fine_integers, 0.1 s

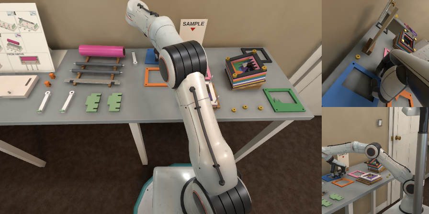R 715 119 778, 1 0 -100, -7 -100 0, 2, tips 24 49 155, 25 83 157, 9 62 105, -14 57 94, -30 56 85. Base. Head 0 54. Camera 14 157 1330, 58 0 -81, 0 -100 0
71507,11919,77798,31354,-1111,91,153,2447,4946,15518,2549,8270,15652,921,6187,10503,-1406,5725,9364,-3045,5551,8480,0,0,0,-14,9487

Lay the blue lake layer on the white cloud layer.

71427,12007,77495,31369,-1110,12,0,2546,5682,15059,2700,7577,15244,920,6187,10103,-1406,5725,8964,-2945,5651,8130,-3,15,2,-10,9481
